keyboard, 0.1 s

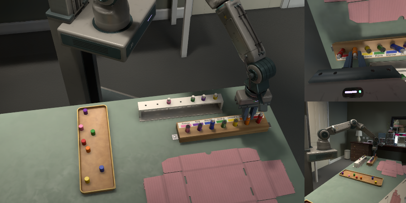R 345 1025 814, 1 100 -2, -99 1 -15, 15. Base. Camera 1091, 0 76 65, 100 0 0

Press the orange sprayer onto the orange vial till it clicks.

> d2 r6 s1 x8
